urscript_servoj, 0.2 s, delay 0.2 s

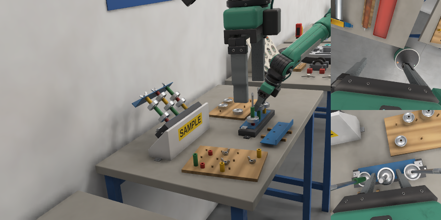R joints 91 64 -117 116 -132 56 76, 574 -346 88, 47 -5 -88, -12 -99 0, 59. L joints 23 110 -5 103 113 -104 10, 392 579 453, 0 0 -100, 0 -100 0, 110. Torso joints 723. Base. Camera 264 1134 611, 43 -84 -32, -90 -43 -10
servoj([1.5838, 1.1086, -2.0439, 2.0230, -2.3023, 0.9733, 1.3346]) # right
rq_move(119) # right
servoj([0.4088, 1.9255, -0.0921, 1.7945, 1.9743, -1.8100, 0.1831]) # left
rq_move(0) # left
set_torso([0.723])
set_base([0.000, 0.000, 0.0000])

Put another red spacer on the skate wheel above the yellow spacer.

servoj([1.5786, 1.1539, -2.0331, 2.1324, -2.3449, 1.0329, 1.3823]) # right
servoj([0.4118, 1.9253, -0.0946, 1.7951, 1.9740, -1.8104, 0.1828]) # left
set_base([0.000, 0.000, 0.0002])
